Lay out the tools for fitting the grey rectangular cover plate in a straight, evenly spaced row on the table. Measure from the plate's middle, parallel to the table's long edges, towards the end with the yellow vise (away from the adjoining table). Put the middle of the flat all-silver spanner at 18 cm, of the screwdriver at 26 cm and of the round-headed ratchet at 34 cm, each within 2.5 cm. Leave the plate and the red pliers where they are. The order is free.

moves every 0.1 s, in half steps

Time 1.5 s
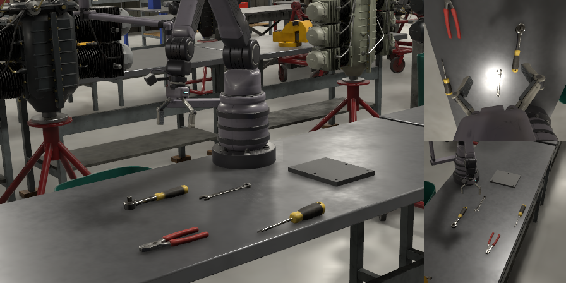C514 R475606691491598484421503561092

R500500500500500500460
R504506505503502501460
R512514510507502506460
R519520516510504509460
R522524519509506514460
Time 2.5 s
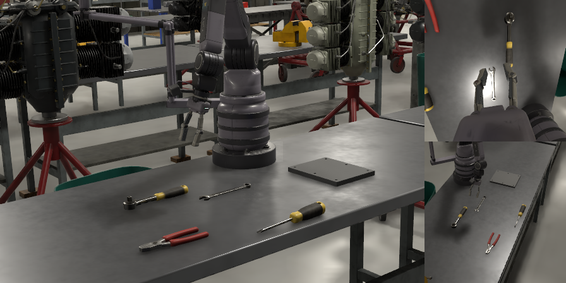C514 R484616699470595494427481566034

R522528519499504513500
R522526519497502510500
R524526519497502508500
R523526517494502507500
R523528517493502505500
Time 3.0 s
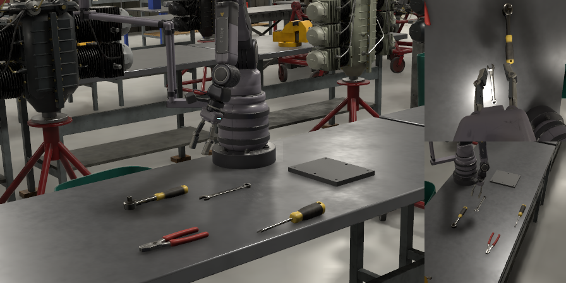C514 R490624704462592492430477568034

R524528519492502501500
R522528519493502498500
R522528518492504497500
R523528517493506494500
R523530517493506492500
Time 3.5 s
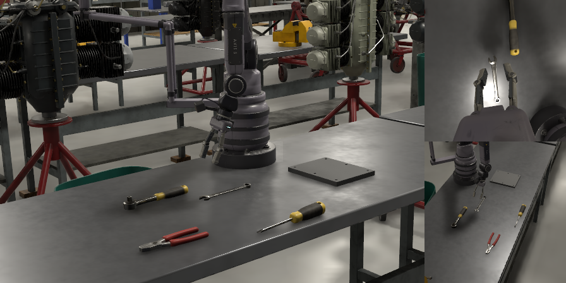C514 R497631709465593488432483571034

R522530518492506490500
R521530516493508488500
R521530516494510485500
R521532516496512482500
R520534514497514482500
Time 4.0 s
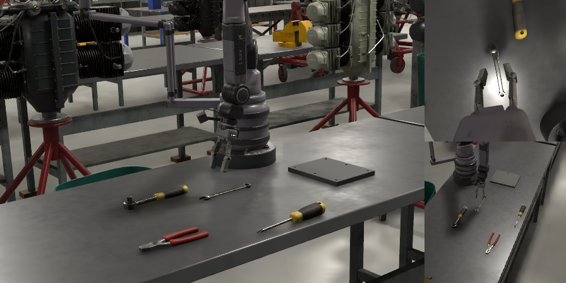C514 R502640714476596486437496578034

R514532510499512485500
R508526505498510490500
R506518504500506494500
R503508501
R500502500
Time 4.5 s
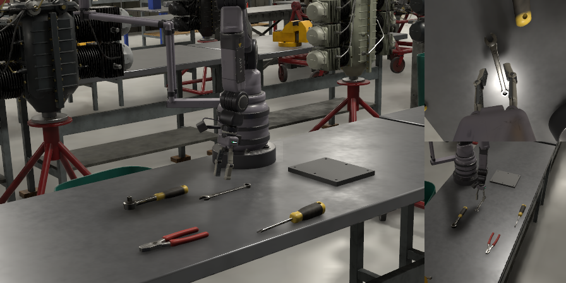C514 R504645715481597487442500581034

hold
hold
R507514508
R515528516
R514538514499502498500
R510542509
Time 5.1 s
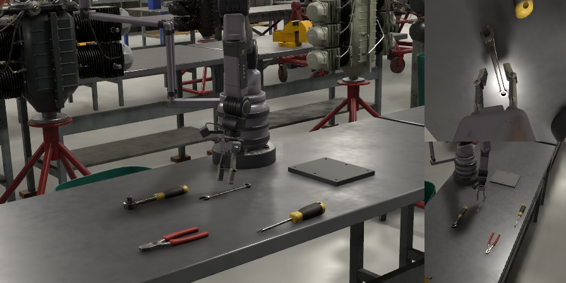C514 R506650718481597487442500582034

R506536504500500500500
R501524502
R500514500
R499508498
hold
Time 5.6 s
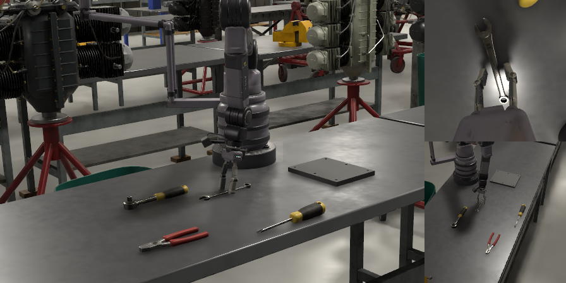C514 R507656718481597487442500582034

hold
R500500500500500500466
hold
hold
hold
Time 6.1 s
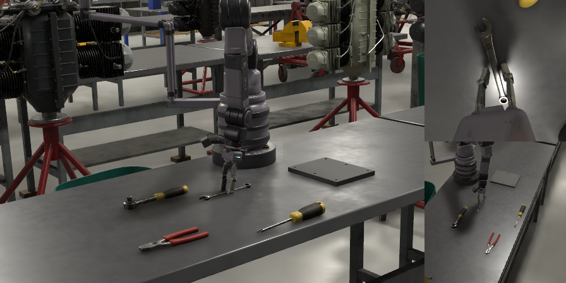C514 R507656718481597487442500582020

R500500500
hold
hold
hold
R500498500
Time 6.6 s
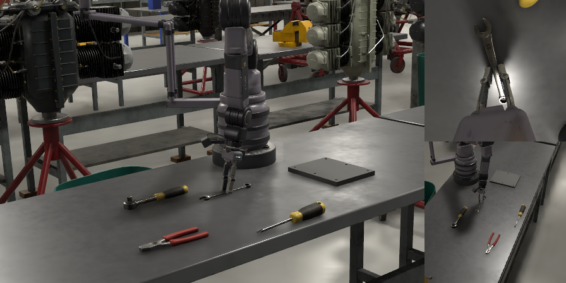C514 R507656718481597487442500582013

R500486500
R500468500
R500446500
R500434500
R501454502
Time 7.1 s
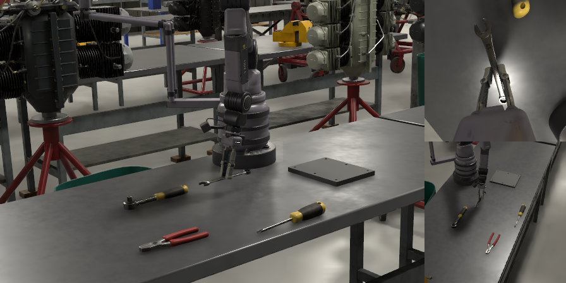C514 R507644718481597487442500582013

R501482502
R500498500
hold
hold
hold
R507500502500508500500
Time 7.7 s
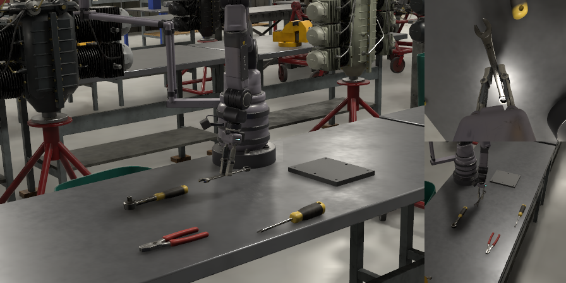C514 R507644718481597487443500582013

R512500504499518498500
R514500503500528496500
R514500503500534494500
R514498503498538494500
R512498504499538496500
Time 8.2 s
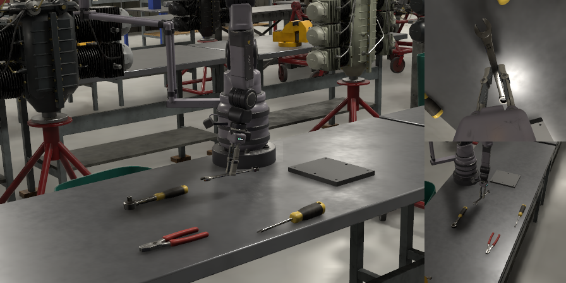C514 R511643719482598492469502595013

R512500504500538496500
R512500504498538494500
R512500504498538494500
R512500504500536496500
R511500502500536496500
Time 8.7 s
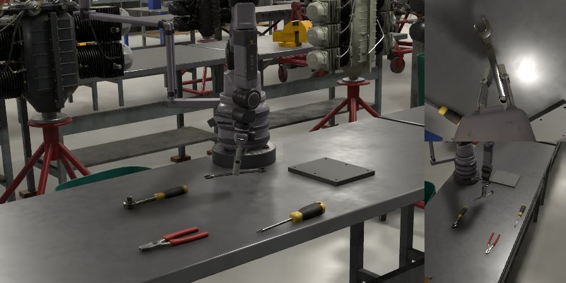C514 R514644720484599497504503600013

R511500502498538494500
R512500504498538494500
R512500504499536496500
R511500502500536496500
R511500502500538494500
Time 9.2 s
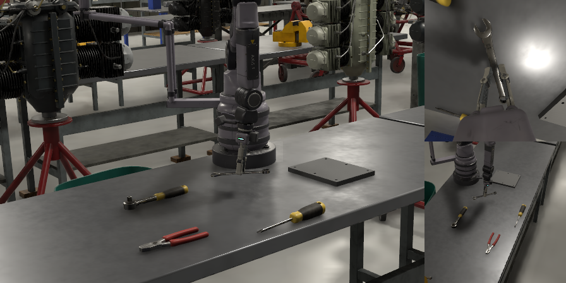C514 R517644721488599501538503592013

R512498504498538494500
R512498504499538496500
R510500505500536496500
R510500505500536496500
R512500504500538496500
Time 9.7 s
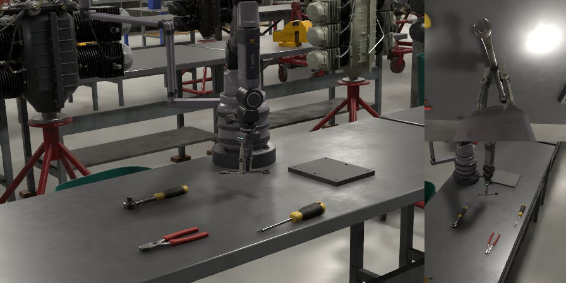C514 R520643722493600504568502574013

R511500502500538494500
R511500502500538494500
R510500503500536496500
R512500504500536496500
R510500505502536495500
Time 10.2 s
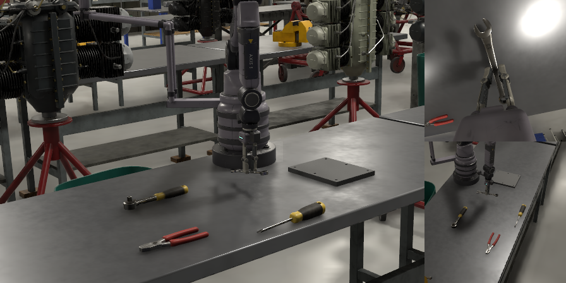C514 R524643722499600506589498545013

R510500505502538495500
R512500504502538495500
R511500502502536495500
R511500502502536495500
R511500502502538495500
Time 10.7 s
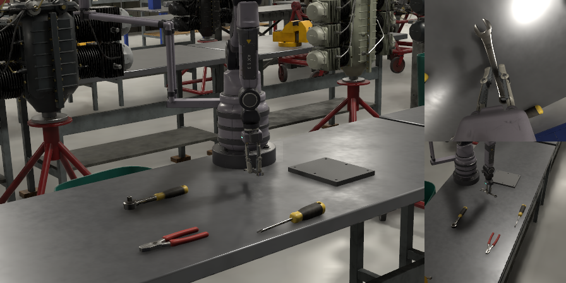C514 R527644723506600507599493512013

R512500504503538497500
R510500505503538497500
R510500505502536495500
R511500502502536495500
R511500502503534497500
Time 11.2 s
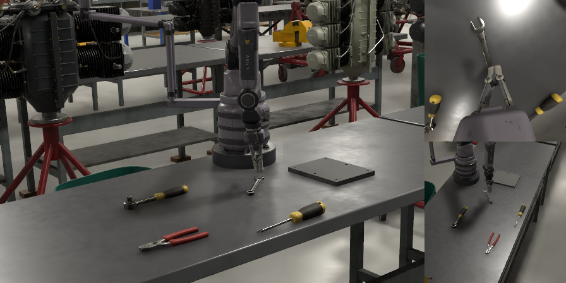C514 R530644724512599506597490477000

R507500502503522497500
hold
hold
R498500501500496504534
R496500501500492511500
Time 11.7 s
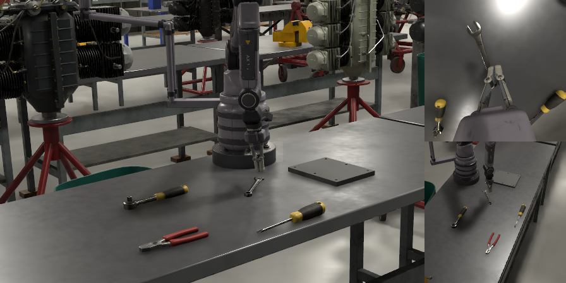C514 R530644724511599506596491472001

R494500502500490517500
R493500503501488519500
R493500505504486518500
R493500505508488516500
R493502505512492515500
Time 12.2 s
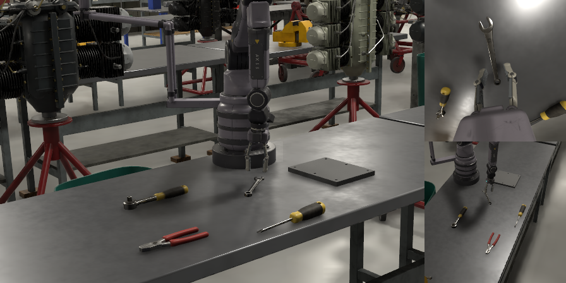C514 R528644725494599509598508483034

R495500504517494511500
R495500504519498506500
R496500506519502499500
R496502506518506496500
R496502506518510491500
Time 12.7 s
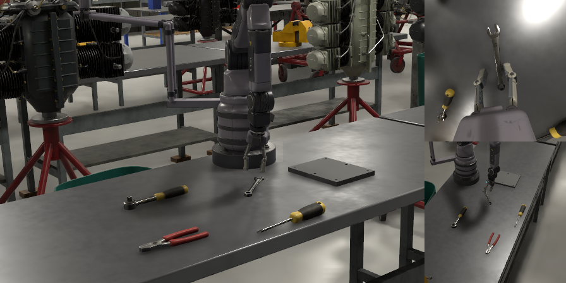C514 R527644727493596525598512483034

R495502504518514485500
R497504503516516479500
R499504503511514483500
R500504500506510487500
R500502500503506492500
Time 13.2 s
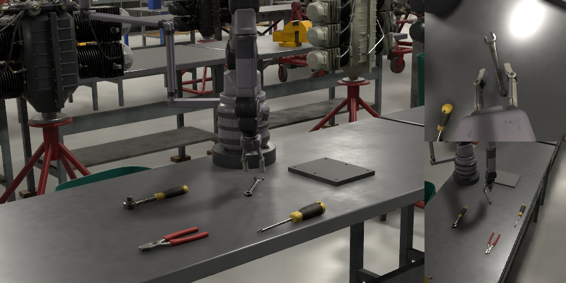C514 R526645727510593536596500472034

hold
hold
R499524498
R500546496500502500500
R501552497
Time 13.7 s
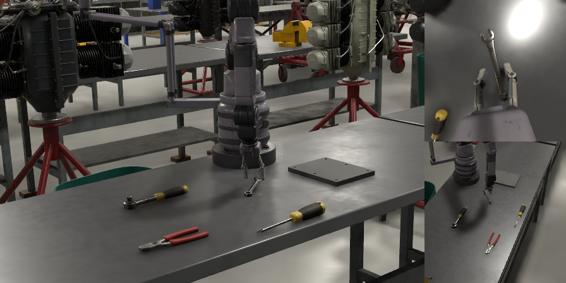C514 R526651727511593536596500471034

R499542498
R500528500
R500514500
hold
R499502498500500500490
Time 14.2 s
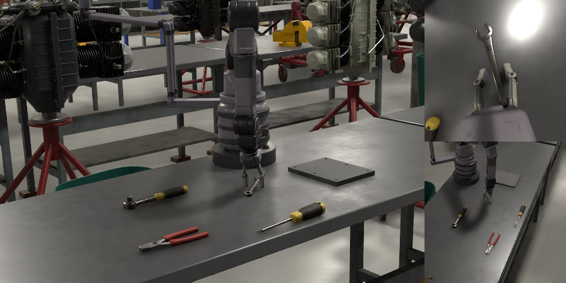C514 R526656727511593536596500471034

R499502498500500500490
R500502500500500500490
R500502500500500500490
R501504502500500500476
hold
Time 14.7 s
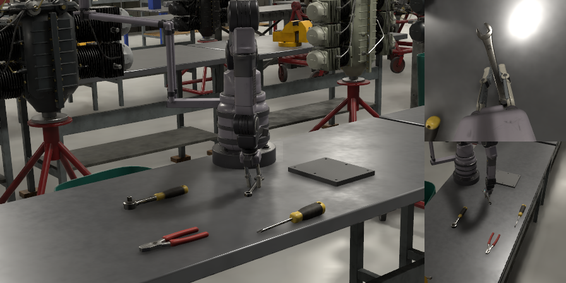C514 R526656726511593536596500471013

R501504502
hold
R501502502
R501490502
R501472502
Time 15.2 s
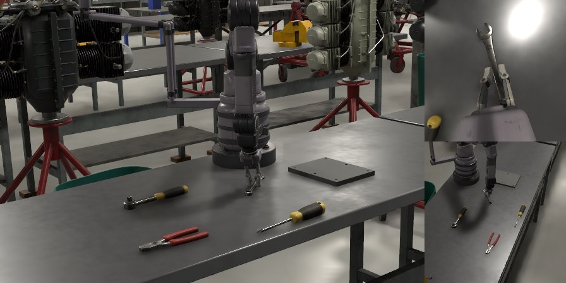C514 R526654727511593536596500471013

R500446500
R500432500
R500452500
hold
hold
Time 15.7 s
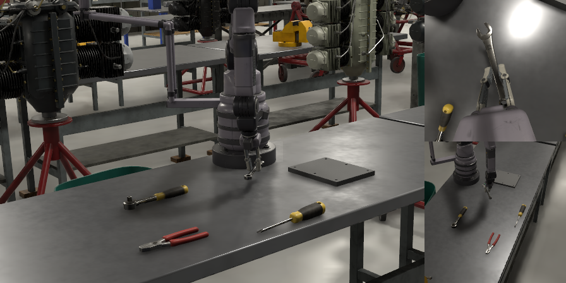C514 R526644726511593536596500471013

hold
R511500500500492500500
R522500500500482500500
R528500500500472500500
R532500501500468500500
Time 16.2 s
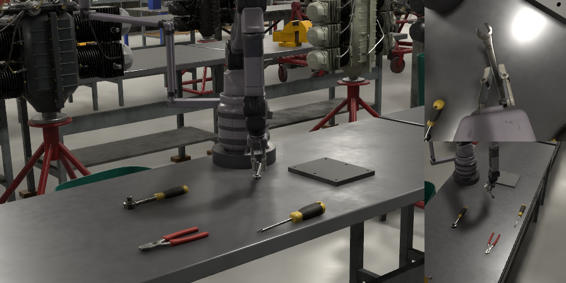C514 R531644727505593537599500486013

R537500501500464500500
R537500501500464500500
R536500499499464498500
R534502500499464498500
R534506500500464500500
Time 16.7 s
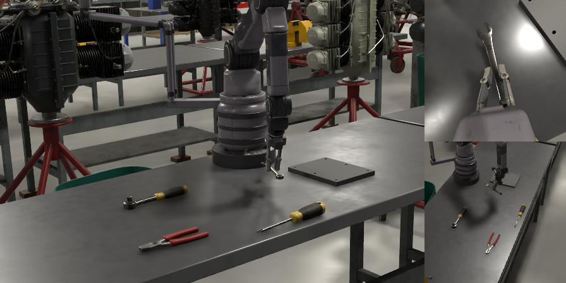C514 R540644727493593537598500520013

R534508500500466500500
R532512501500466500500
R530518499500464500500
R525524499500464500500
R522528500500466500500
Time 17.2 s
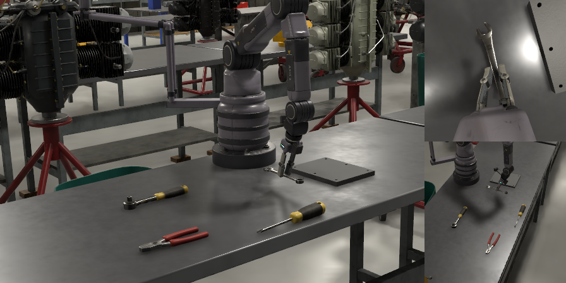C514 R548649727481593532586500551013

R513530501500474500500
R506532500500484500500
R502526499
R500518500500498500500
R500510500
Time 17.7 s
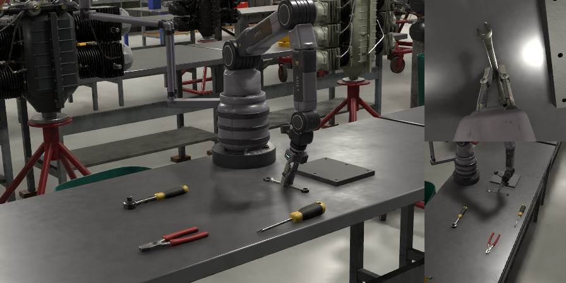C514 R550656727478593530580500560013

R500506500500500500515
hold
hold
hold
hold
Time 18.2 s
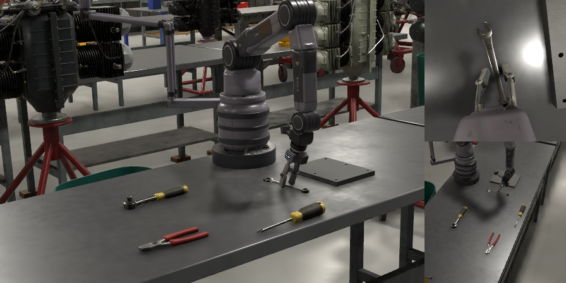C514 R550656727478593530580500560027

hold
R500478500498502501500
R499454498494506502522
R501444491487516505500
R502446482479524508500
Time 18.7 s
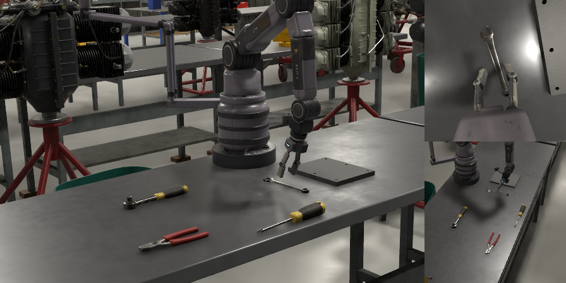C514 R550647725478594525585506553039

R503454473477530507500
R504462466476530505500
R505468462476530505500
R505474457477530502500
R506480455477530500500
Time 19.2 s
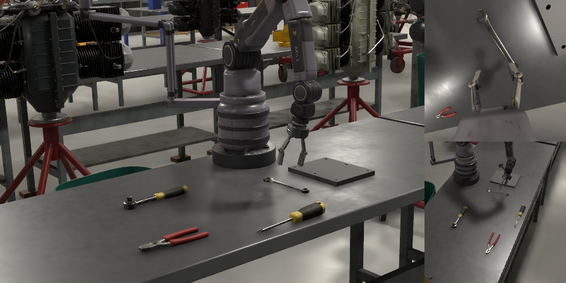C514 R551638715479597511595518524050

R506484453477532500500
R507488450478532500500
R507492450478532500500
R507496450478532500500
R507496450480532497500
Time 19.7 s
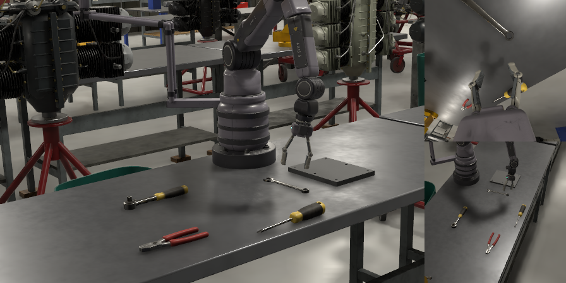C514 R553635702481598497598519491050

R507496450480532497500
R506498448480532497500
R506500448481532494500
R508500448480532493500
R509498450480532493500
